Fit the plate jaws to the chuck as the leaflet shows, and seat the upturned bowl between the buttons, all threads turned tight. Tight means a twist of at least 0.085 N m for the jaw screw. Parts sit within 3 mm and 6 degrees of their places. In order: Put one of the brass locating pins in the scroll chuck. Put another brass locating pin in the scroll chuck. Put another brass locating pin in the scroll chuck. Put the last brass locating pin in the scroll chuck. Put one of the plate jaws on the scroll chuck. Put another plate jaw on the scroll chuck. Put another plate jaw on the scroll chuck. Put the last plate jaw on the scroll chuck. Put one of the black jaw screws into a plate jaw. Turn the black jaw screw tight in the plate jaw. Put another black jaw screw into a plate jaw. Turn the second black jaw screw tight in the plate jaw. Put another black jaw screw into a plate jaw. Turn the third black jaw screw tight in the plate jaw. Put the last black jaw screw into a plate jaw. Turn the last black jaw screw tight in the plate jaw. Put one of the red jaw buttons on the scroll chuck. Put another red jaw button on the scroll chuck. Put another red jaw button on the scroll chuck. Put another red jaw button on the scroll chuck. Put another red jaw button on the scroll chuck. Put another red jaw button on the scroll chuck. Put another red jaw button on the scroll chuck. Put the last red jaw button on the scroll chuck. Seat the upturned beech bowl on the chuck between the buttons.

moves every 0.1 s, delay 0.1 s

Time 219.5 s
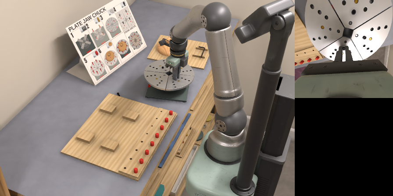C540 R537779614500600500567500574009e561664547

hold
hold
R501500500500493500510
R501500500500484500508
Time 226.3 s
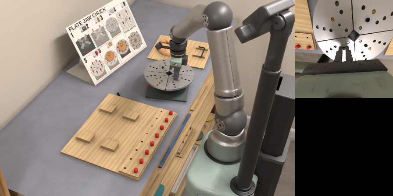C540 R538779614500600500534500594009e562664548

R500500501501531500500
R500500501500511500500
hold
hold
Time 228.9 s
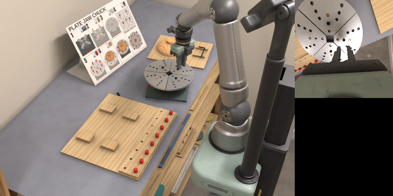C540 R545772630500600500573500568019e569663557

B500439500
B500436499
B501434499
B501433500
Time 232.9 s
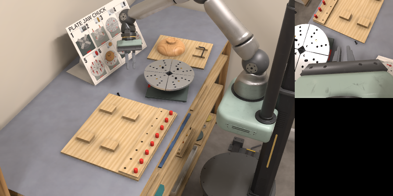C540 R484773621510579440401501484016e562686640

R467517471493476498500
R478532481496484499500
R490543491498493500500
R498539498499498500500
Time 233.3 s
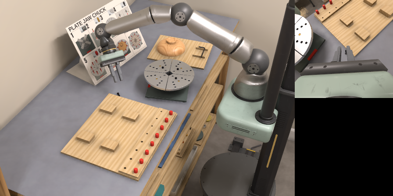C540 R473784611531574440411500454016e541710637

R500528500
R500515500
hold
hold
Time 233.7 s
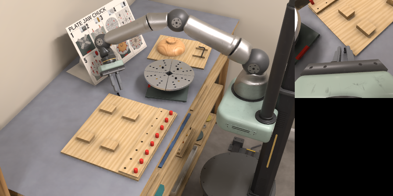C540 R472794610532573440411500454016e538718638

hold
hold
R499497500504500502500
R499494501509500504500
R499496501515500508500
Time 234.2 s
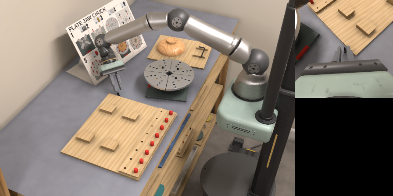C540 R472794611530575441411500454016e538716637

R499501503520500511500e514465482
R499502503523500512500
R498502503524500512500
R498503503523499512500
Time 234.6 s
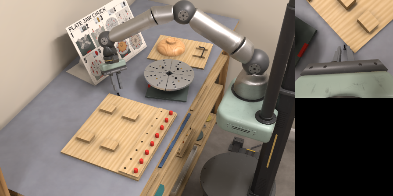C540 R472793612516594469411500454016e545699626

R498503503521499511500
R498504502516500509500
R499504501511500506500
R500503501506500503500
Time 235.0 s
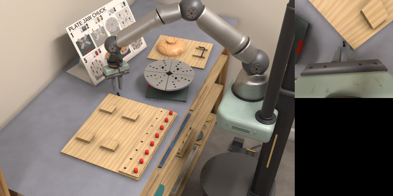C540 R471795612503600494412500453016e549693617

R500501500
hold
hold
hold
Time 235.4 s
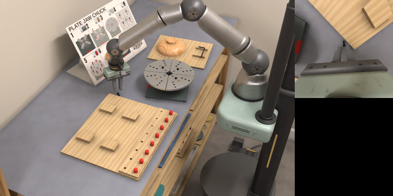C540 R471795613500600500412500453016e549692614

R500506500500501500500
R501511500500502500500
R501512500500502500500
R500510500
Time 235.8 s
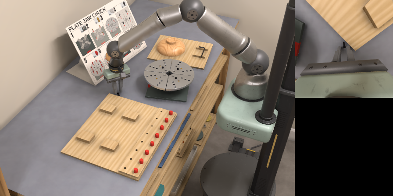C540 R471799613500600500411500455016e549693614

hold
hold
R500500501500500500484
hold
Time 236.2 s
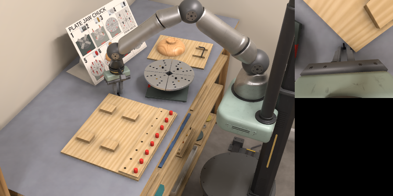C540 R471800613500600500410500455016e548694614

hold
hold
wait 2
R502494501
R505489503
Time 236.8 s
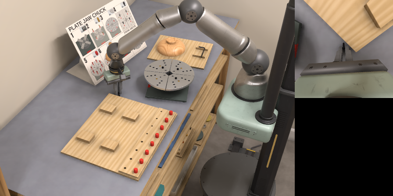C540 R471801613500600500410500455009e548694614

R512492510
R518499515
R514506512
R506509505
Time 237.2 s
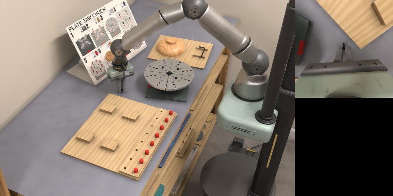C540 R476798617500600500410500456009e552689616

R502507501
hold
R500500500
hold
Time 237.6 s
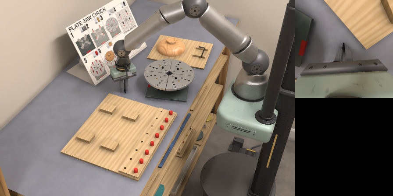C540 R478800618500600500410500455009e552689617

R500500500500500500510
R500500500500500500509
hold
hold
hold
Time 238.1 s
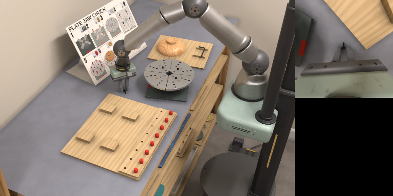C540 R478800618500600500410500455018e552690617

hold
R500492500497500499500
R500485499493500497500
R501487499485500492500
R501492497478500488500
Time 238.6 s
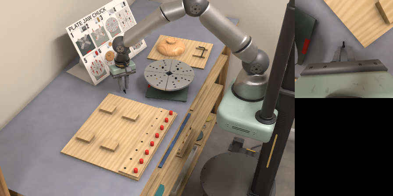C540 R478796618504600492410500455018e552689619

R501495498474500487500
R502495497473500487503
R502496497473500486500
R501497497474500487500
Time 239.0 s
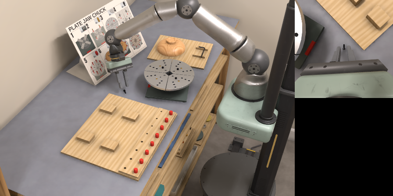C540 R478794617522587456410500455021e547700634

R501500498479500490500
R501502499486500493500
R501502498493500496500
hold
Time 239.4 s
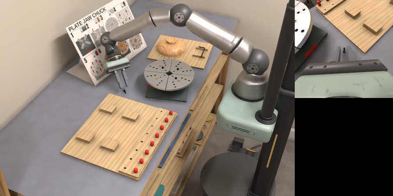C540 R479794616533569435411500455021e541715643

hold
hold
hold
R500504500500504500500
R500509500500507500500
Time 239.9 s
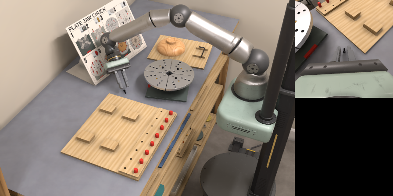C540 R479794615532568434410500456021e541716643

R500512501500505500500
R500513500500503500500
R500508499
hold
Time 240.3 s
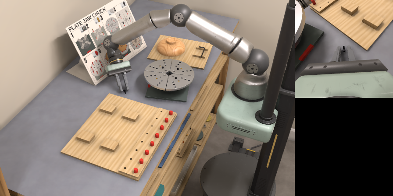C540 R479799616528568432407500463021e541716645

R500501500
R500501500500500500480
hold
hold
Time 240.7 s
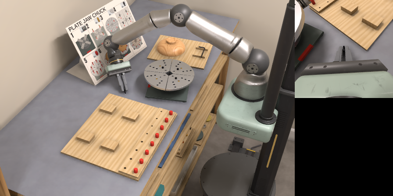C540 R479799616527568432407500463009e541716645

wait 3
R501489500
R501476500
R500461500
R501453500501499500500
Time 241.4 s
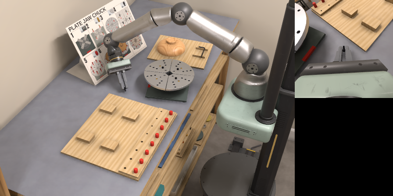C540 R479792616527568432407500463009e544711644

R509454500508499503500
R518462500516499507500
R526475500523499510500e540440475
R530489501527498511500
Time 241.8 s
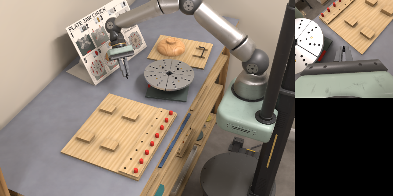C540 R484774616523580445408500462009e557689637

R532495501528498512500
R532496501529498512500
R532495501529498512500
R531496501529498513500
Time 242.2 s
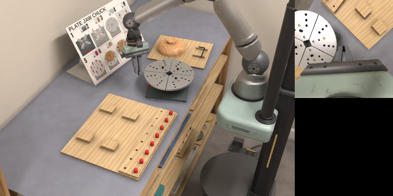C540 R498771616507598484409500459009e577670620

R532497501529498513500
R532497501529499513500
R531498501528499513500
R529501500526499512500
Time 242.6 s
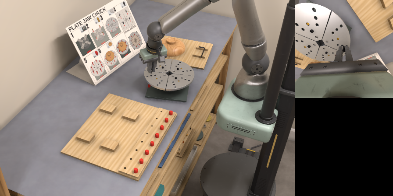C540 R511770616490597522410500457009e592663611

R520508500519499509500
R510514500510499505500
R504511500504500502500
R502504500
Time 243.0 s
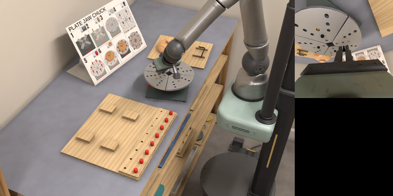C540 R520773616476585547411500455009e598661605

hold
hold
hold
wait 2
R499504500
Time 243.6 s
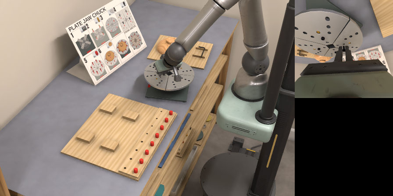C540 R520774616476584548410500456009e597661605

R499508500
R499509500
R500506500
R500503500
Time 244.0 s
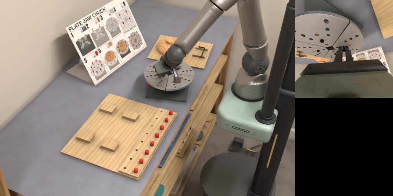C540 R520777616476584548410500456009e595662605

R500501500
hold
hold
R500500500500500500510
hold
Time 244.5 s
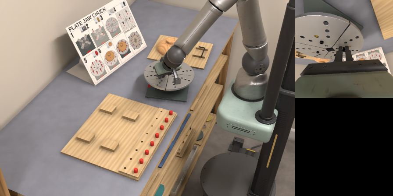C540 R520778616476584548410500456009e594662604

hold
hold
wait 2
R500500500498489499500
R500500500496478497500
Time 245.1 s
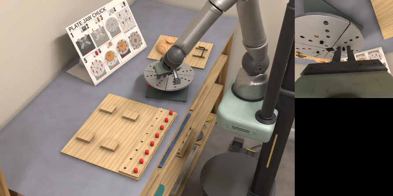C540 R520778616475584547411500454019e594662604

R501500501496471496500
R500500500495467495500
R500500500495468495500
R499499501497472496500
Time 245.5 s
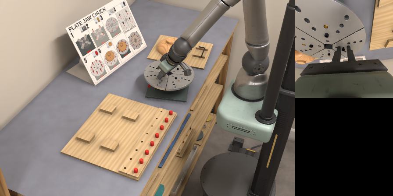C540 R520778616464589527440500420019e602660608

R499500500498475496500e506499510
R500500500498477495500
R501500501499476495500
R500500499499475495500
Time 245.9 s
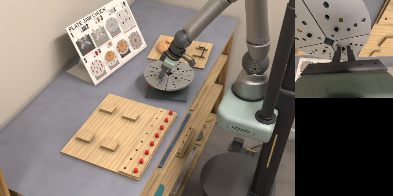C540 R520778617463592510474500403019e606659612

R500501500500475495500
R499501501500474495500
R500500500500469494500
R500500500501461493500e489504519
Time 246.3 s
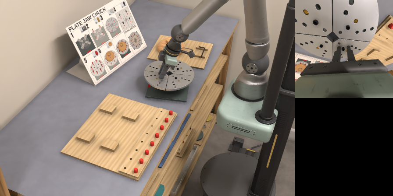C540 R520778617469595496513500401019e604660616

R500501500503456493500
R500500501504454494500
R500500500505453495500
R500501500505454496500
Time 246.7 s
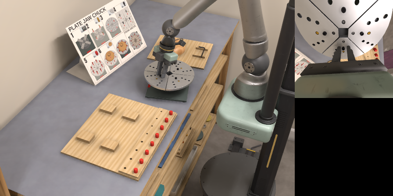C540 R520778617485598485572500430019e599662624

R500501500506454497500
R500501501506453498500
R501501500505454499500e490506513
R500501500505454500500
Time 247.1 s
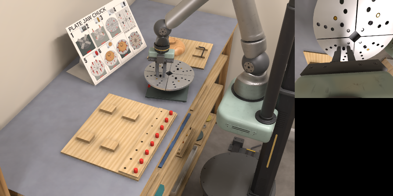C540 R520778617499599488600500494019e593665630

R500500500505454501500
R500501500504453502500e497504512
R500501500503454503500
R500501501502455503500
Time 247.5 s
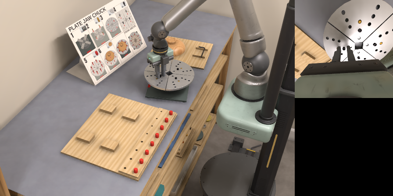C540 R520779617503600497574500568019e590667636

R500500499502461502500
R500501500502471502500
R500501500501483502500
R500500500500494501500
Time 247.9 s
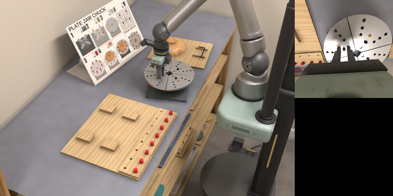C540 R520779617500600500538500593019e590668638

hold
hold
R500500500500500500481
hold
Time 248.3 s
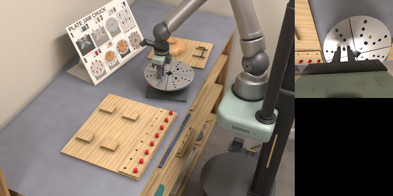C540 R520779617500600500535500594019e591668639

hold
hold
hold
R500500499500514500500
R500500499500536500500
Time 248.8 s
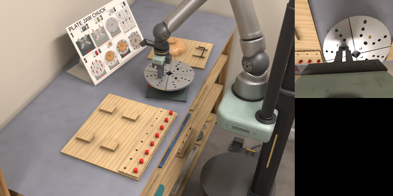C540 R520779617500600500543500590009e591667638

R500500499500549500500
R500500499500553500500
R500500499500554500500
R500500499500553500500
